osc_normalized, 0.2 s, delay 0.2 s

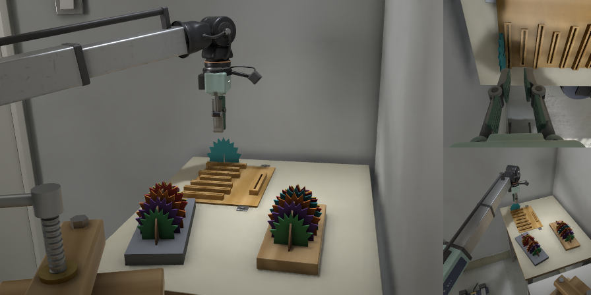R 728 -573 123, -1 1 -100, -100 -5 1, 20. Base. Camera -369 -871 401, 93 25 -28, 25 -97 -3

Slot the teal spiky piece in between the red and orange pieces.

[0.006, 0.003, -0.023, 0.000, 0.000, 0.000, 0.58, 0.000, 0.000, 0.000]
